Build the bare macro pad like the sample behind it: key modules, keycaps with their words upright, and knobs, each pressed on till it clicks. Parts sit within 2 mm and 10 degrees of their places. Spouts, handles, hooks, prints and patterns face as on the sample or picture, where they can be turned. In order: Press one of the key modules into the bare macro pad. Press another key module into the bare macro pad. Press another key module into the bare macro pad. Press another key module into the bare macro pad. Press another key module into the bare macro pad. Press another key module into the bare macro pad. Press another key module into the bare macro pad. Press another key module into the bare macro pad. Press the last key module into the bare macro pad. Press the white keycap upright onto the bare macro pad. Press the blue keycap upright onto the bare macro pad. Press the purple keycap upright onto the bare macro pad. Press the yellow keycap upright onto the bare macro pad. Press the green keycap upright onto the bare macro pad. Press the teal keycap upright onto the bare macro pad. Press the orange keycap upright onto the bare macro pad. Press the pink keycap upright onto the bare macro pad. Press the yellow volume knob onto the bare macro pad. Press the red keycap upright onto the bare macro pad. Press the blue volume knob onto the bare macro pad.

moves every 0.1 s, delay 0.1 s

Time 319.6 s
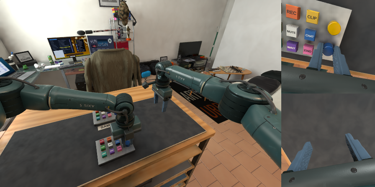C532 R530597371500600500460500592070e569542307 L490611326500600501592500540021e421537308

L500500500
L501497500
L501496500
hold
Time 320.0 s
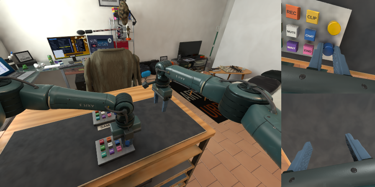C533 R530597371500600500460500592070e569542306 L490611325500600500592500540021e420537307

hold
hold
hold
L500498500500500500510
L500499500500500500506
